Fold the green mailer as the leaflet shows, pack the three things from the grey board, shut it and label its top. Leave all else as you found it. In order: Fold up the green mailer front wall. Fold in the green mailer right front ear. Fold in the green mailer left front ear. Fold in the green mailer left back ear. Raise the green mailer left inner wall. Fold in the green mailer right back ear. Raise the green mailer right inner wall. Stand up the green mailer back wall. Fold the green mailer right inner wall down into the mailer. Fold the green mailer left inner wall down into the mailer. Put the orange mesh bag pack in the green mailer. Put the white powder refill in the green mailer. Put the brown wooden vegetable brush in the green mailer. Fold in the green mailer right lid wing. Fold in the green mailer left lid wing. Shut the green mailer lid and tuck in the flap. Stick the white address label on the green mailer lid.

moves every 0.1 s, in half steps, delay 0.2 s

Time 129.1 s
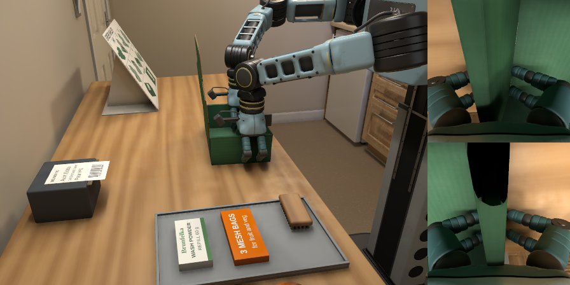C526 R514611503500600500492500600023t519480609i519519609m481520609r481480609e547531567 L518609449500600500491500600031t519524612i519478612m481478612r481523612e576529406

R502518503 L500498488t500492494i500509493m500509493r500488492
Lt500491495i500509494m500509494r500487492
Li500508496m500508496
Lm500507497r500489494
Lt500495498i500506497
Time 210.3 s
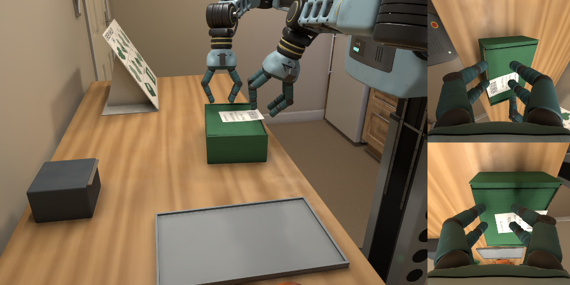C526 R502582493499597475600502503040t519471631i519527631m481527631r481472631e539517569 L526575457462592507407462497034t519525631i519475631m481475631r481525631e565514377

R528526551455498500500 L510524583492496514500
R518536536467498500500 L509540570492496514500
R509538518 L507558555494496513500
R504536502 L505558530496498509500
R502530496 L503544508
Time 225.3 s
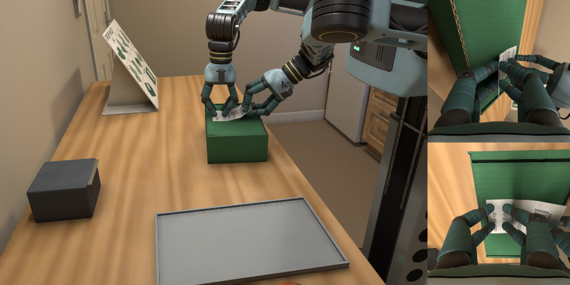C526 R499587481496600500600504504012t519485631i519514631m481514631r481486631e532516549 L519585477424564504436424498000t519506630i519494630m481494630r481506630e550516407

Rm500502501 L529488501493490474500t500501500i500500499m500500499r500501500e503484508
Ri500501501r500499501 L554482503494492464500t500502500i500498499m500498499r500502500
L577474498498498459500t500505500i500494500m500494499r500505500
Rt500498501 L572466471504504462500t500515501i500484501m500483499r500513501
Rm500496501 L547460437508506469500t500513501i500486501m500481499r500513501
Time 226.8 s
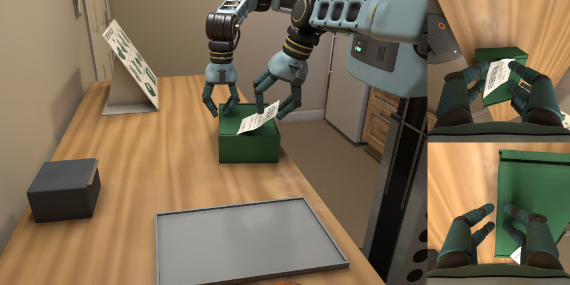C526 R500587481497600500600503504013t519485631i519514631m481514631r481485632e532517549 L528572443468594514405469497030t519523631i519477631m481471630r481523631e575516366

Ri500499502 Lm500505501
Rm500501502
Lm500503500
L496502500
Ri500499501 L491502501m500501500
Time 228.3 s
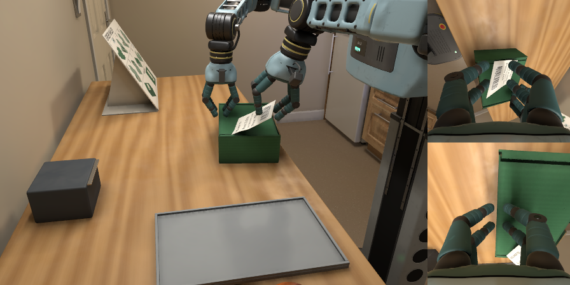C526 R500586481497600500600503502013t519485631i519514631m481515631r481485632e532517549 L527572442468594512405468496030t519523631i519477631m481477631r481523631e575517366

R579488538i500501500m500499500e519478549 L507486507492492514500t500495500i500505500m500501500r500494500
R587502540 L504490510494492513500m500501500
R587508540 L498494508493492512500t500495500i500505500
R584510539 L494496506493492512500m500501500r500498500
R568516533 L495496508493490512500t500497499i500505498m500506498r500495498
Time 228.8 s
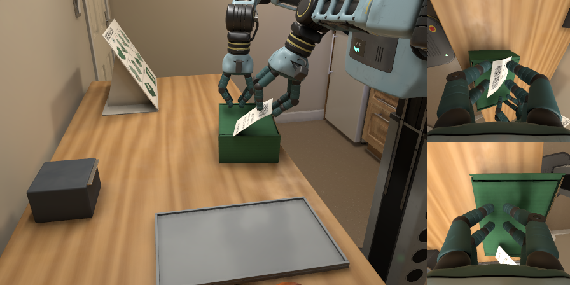C526 R513583488495600500600505498013t519485631i519515632m481515631r481485632e536512559 L526570443458591506409459492022t519519631i519481631m481477631r481518631e574514368

R541528519 L496496509494490513500t500494497i500510496m500512496r500490496
R519532507 L496496509494492513500t500491496i500515494m500517494r500485493
R506526501 L495496508494492513500r500488495
R491514496 L495498508494492513500t500493498i500509497m500510497r500490496
R470512493 L495498510494492513500t500496500i500504499m500504499r500495499
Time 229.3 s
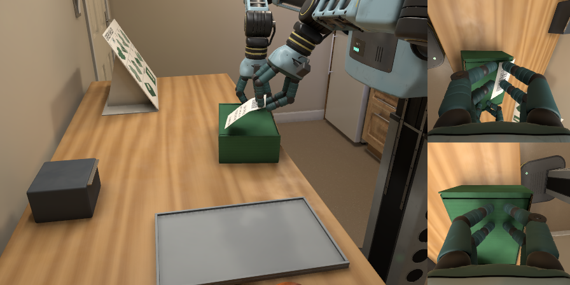C526 R524587493496600500600504498013t519485631i519515631m481515631r481485632e538513566 L525569445450587498414450488003t519511628i519492627m481489627r481507627e570512372

R444512490r500501500 L494498509493492512500t500498500i500501500m500502500r500497499
R426512488i500498500 L491500508493492512500t500500501i500499501m500500501r500499501
R431500492 L485502524495492510500t500502501i500497501m500498501r500502501
R456480495i500493499r500499500 L476504556497492507500t500503501i500495502m500496502r500504502e454486569
R465464513t500500499i500492499m500498500 L471504585499492506500t500504501i500495502m500495502r500505502
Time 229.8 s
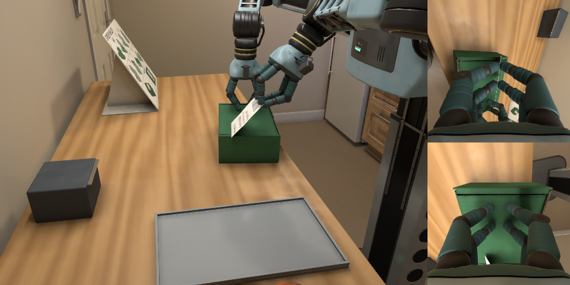C526 R515587491497600500600503498018t519486631i519520632m481516631r481487631e537514563 L524568447442581491420441486000t519509629i519494627m481491628r481505627e566511377

R454454539i500497500m500499500 L472502598500492504500t500505502i500492503m500494503r500509503
R435458562i500500499 L476502603500492504500m500495503
R424464570t500500501i500501500 L475504602500494504500m500496503
R434474556t500500501 L478504581502496503500i500498501
R461486532 L486504545
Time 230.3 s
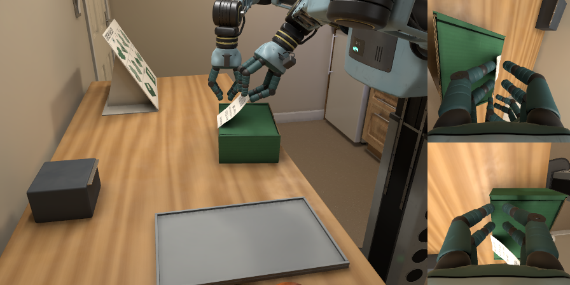C526 R502580498497600500600503498011t519486630i519513631m481514631r481486631e538513565 L516569466440579485424438481012t519514631i519486630m481485631r481514630e555509397

Ri500501500
L502498499501500502500m500500499
Lm500501499
hold
Lm500501499
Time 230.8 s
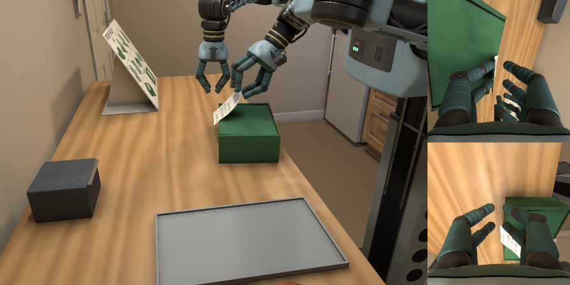C526 R495577504496600500600504498013t519486631i519514631m481514631r481486631e539513568 L514570474439578485425437480014t519515631i519485631m481483632r481515631e551510408

L502500499
Lm500501499
L507498496
L508498495
hold
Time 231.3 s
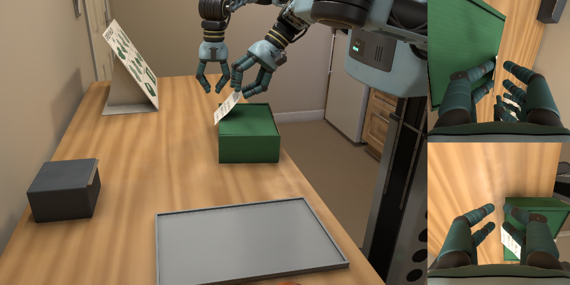C526 R495577504496600500600504498013t519486631i519515631m481514631r481486631e539513568 L514570474439578485425437480014t519515631i519485631m481485631r481515631e551510408

hold
hold
R515500486 L528496499499504498500
R528500473 L552494500498508497500m500500501
R536500463e493488478 L562502501499508498500
R537500462e493488478 L555516501499504503500e500496507
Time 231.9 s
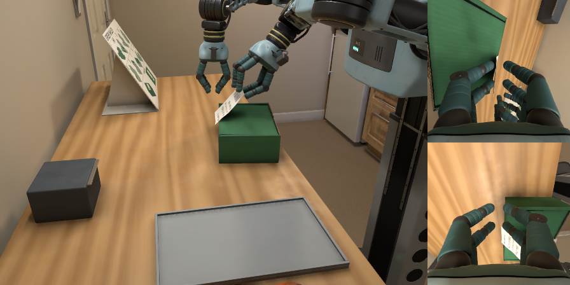C526 R496577503496600500600504498013t519486631i519515631m481514631r481486631e539513568 L515569474439578485424438480014t519515631i519485631m481485631r481515631e551510407

R534502460 L545532500499500506500
R529504460 L538542500498500508500
R525506458 L532550501496500509500
R524506456 L526550500498500511500
R522506453500502500500 L521550499498500508500
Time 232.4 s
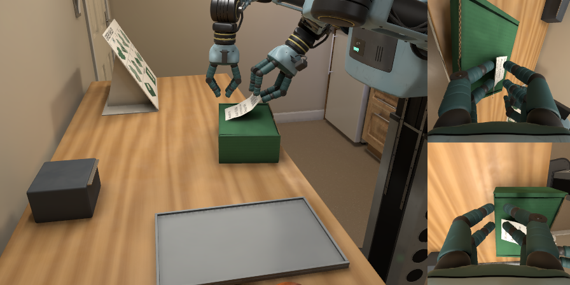C526 R503578495496600500600504498013t519486631i519515631m481514631r481486631e537511563 L527574474437576486426435483014t519515631i519485631m481485632r481515631e551510409

R519508452 L518544498499500506500
R515510453 L512530497499500503500m500500499
R514510455
R511506469
L502500499
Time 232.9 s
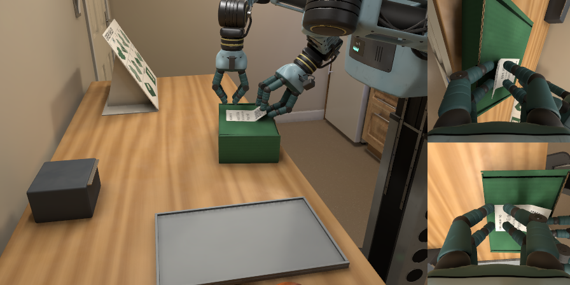C526 R507580485496600500600504497013t519486631i519515631m481514631r481486631e535511555 L531584474432572485430431485014t519515631i519485631m481485631r481515631e549514415

hold
hold
hold
hold
Lm500500501
L501498502
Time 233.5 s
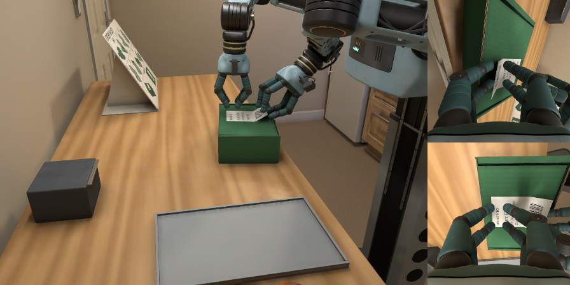C526 R508581481496600500600504497013t519486631i519515631m481514631r481486631e534512552 L531585474432572485430431485014t519515631i519485631m481485631r481515631e549515415

hold
hold
hold
R504516491
R505532482
R505540482
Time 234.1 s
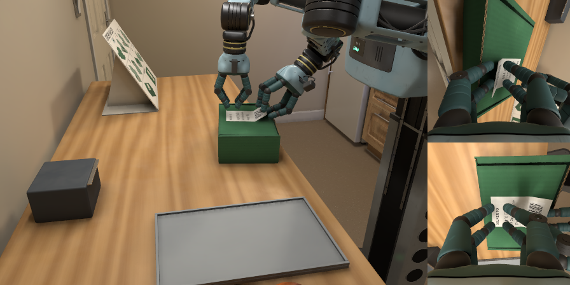C526 R508581481496600500600504497013t519486631i519515631m481514631r481486631e534512552 L531584474432572485430431484014t519515631i519485631m481485631r481515631e549515415

R504534491
R504526495
R504522500
R503524498m500501500
R502526499 L502500499m500500499
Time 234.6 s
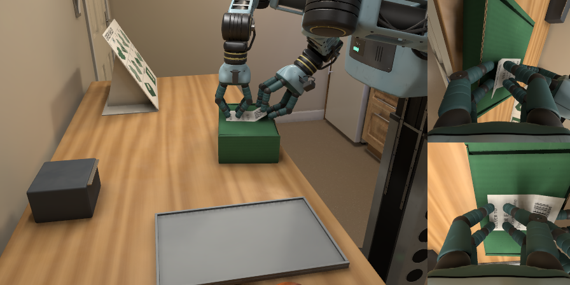C526 R509587478496600500600504497013t519486631i519514631m481514631r481486631e532514549 L531584474432572485430431485014t519515631i519485631m481485632r481515631e549515415

L504500500
Rm500502501 L511498498501502497500
R502526499i500500501 L513498499501502494500
L512496497503500493500
Ri500500502 L512498497502500492500
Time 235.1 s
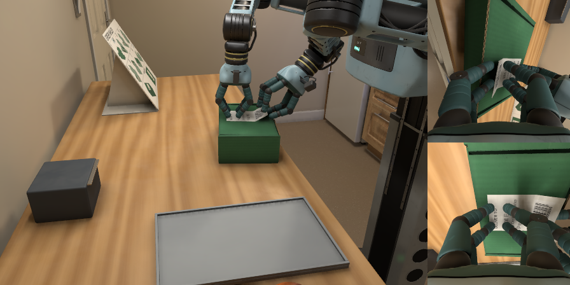C526 R509587478495600500600505497013t519486631i519515630m481514630r481485631e532514549 L532585475432572485429431485014t519515631i519485631m481485631r481515631e549515415

Rm500502502 L512498497502500492500
L511500498502500492500
Ri500501502m500503502 L508500497502500492500
hold
L501500497
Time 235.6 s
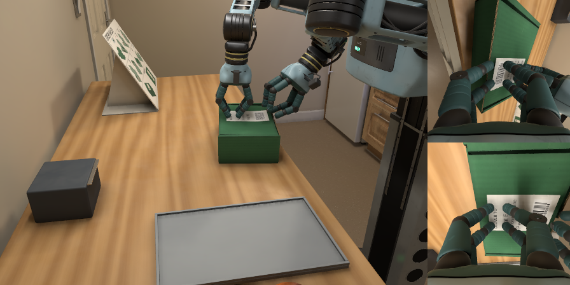C526 R509587478495600500600505497013t519485631i519514631m481513630r481485631e532515549 L535584474437576487426435484014t519515631i519485631m481485631r481515631e549515413

Ri500502502m500504502
Rr500501501
hold
Rm500505502
Ri500503502r500502500
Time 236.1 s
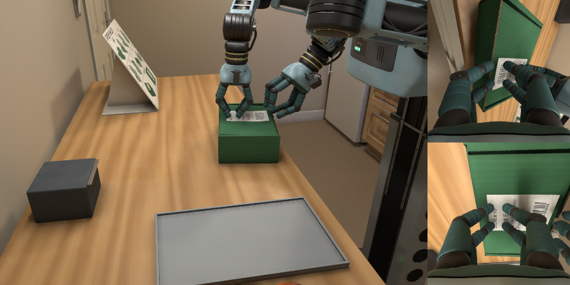C526 R509587478496600500600504497013t519485631i519514631m481513631r481485631e532515549 L536584474438578487424437484014t519515631i519485631m481485631r481515631e549515413

L495500496
Rm500505502
Rt499501500m500506502 L495502496
hold
Ri500503502
hold
Rm500507502
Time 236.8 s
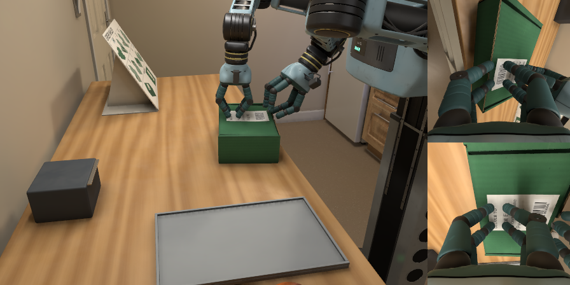C526 R509587478496600500600504497012t518486631i519514631m481513631r481485631e532515549 L536584474438578487424437484014t519515631i519485631m481485631r481515631e549515412

R500514500i500504502 L501488483502504496500t500508500i500492500m500492500r500508500
R500486500m500507503 L504464450506512487500
R509470504 L502448418508518476500
R531472511t501500500i500502501m500505502 L496448396509520466500
R543496515i500499499m500498499r500499500 L490454388508520464500
R532526513t501499500i500498499m500495498 L485460386511524465500e611510344
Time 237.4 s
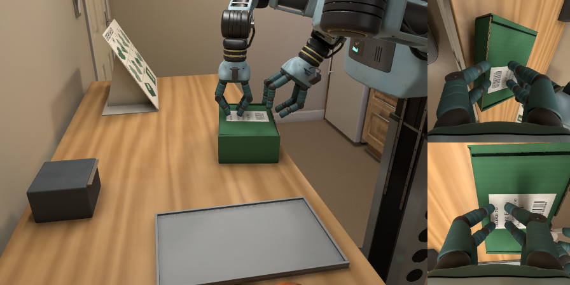C526 R509584479496600500600504497015t518486631i519517633m481519633r481487631e533514550 L535578465446584494417446488029t519522631i519478631m481478631r481522631e553513399

R514540508i500498499 L480462387514526470500
R502532503e496510493 L479466385517526478500
R498508501e500498496 L481472403515520486500
R497484502 L488484441
R513470491t500501500
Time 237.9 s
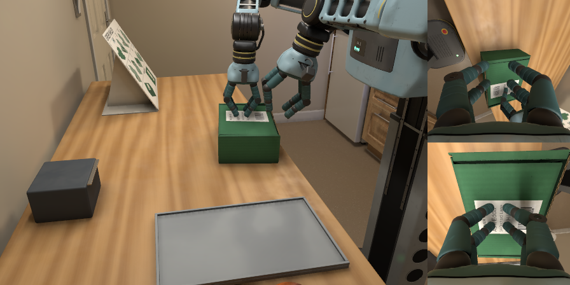C526 R514587481496600500600504497013t519485631i519514631m481515631r481485631e533514553 L532570439467594512406467500030t519523631i519477631m481477631r481523631e578515365

R548476472
R569500463
R554528473
R525540487
R506532498
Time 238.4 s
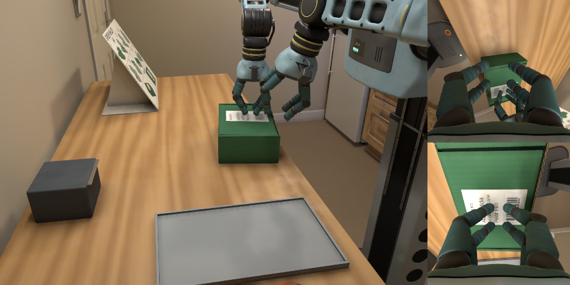C526 R522585476496600500600504497013t519486631i519515631m481515631r481485631e533511550 L531568434470594515405469503030t519523631i519477631m481477631r481523631e585518360

R499508503
R499484503
R508470512
R527474531
R537500540
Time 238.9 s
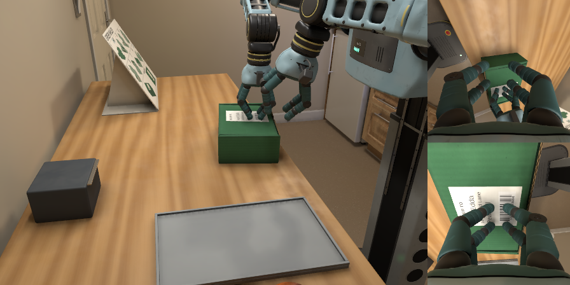C526 R523586475496600500600504497013t519486631i519515631m481514631r481485631e533512548 L531569434470594515405469502030t519523631i519477631m481477631r481523631e585518360

R529528531
R513540513
R502532503
R500506500
R498478501e504484500
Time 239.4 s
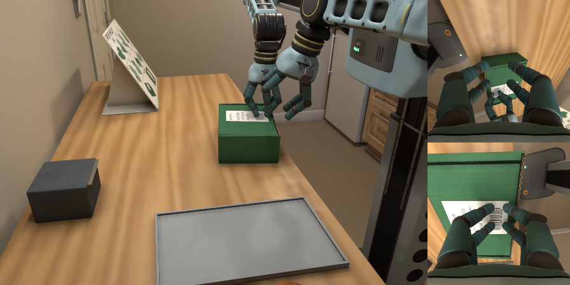C526 R528587480496600500600504497013t519486631i519514631m481514631r481485631e534512554 L531568434470594514405469503030t519523631i519477631m481477631r481523631e585518360

R496444509t500488500i500512500m500513500r500488500
R494412528t500485500i500515500m500515500r500486500
R496408553t500488500i500512500m500512500r500488500
R495426581
R493448601
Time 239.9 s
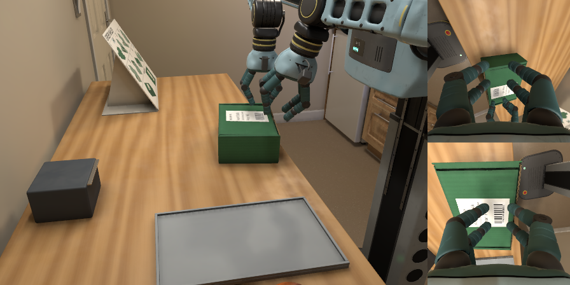C526 R527577483496600500600504497034t519474631i519524631m481524631r481476631e536508556 L531569434470594515405469502030t519523631i519477631m481477631r481523631e585518360

R493466611
R495474615
R495476615
R497480596
R500488559
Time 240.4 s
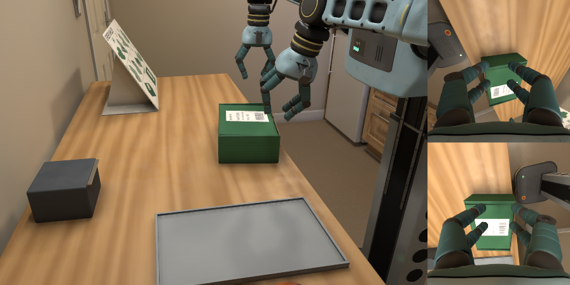C526 R525567506496600499600504497040t519472631i519528631m481528631r481472631e547508578 L531568434470594515405469503030t519523631i519477631m481477631r481523631e585518360

hold
R500498504
hold
hold
hold
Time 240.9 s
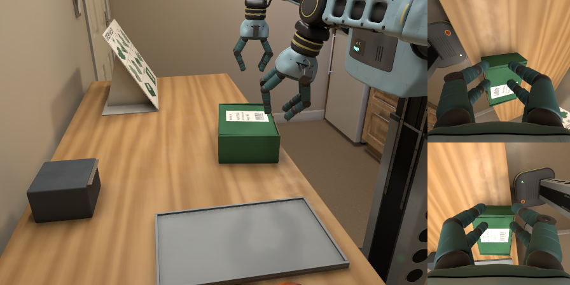C526 R525565516496600500600504497040t519472631i519528631m481528631r481472631e555512587 L531568434470594514405469503030t519523631i519477631m481477631r481523631e585518360

hold
L504498502
R503498501 L507498503
hold
hold
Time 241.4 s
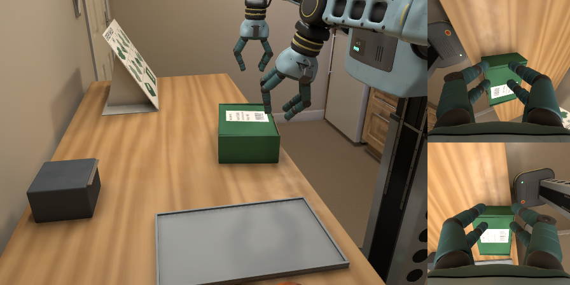C526 R525565516496600500600504497040t519472631i519528631m481528631r481472631e555512587 L531568435470594514405469503030t519523631i519477631m481477631r481523631e585518360

R503500501
hold
hold
hold
hold
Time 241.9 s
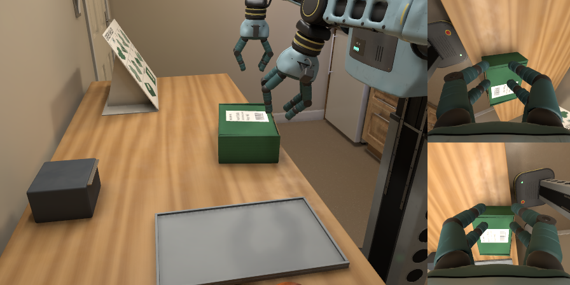C526 R525565516496600500600504497040t519472631i519528631m481528631r481472631e555512587 L532568435470594514405469503030t519523631i519477631m481477631r481523631e585517360

hold
hold
hold
hold
hold
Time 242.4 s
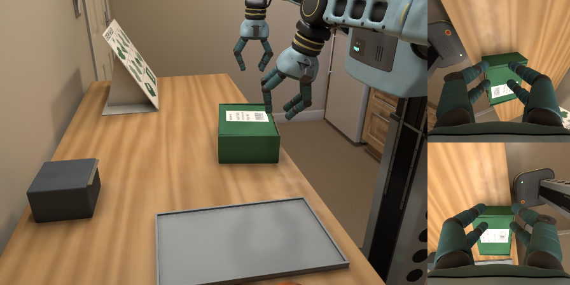C526 R525565516496600500600504497040t519472631i519528631m481528631r481472631e555512587 L532568435470594514405469503030t519523631i519477631m481477631r481523631e585518360

done
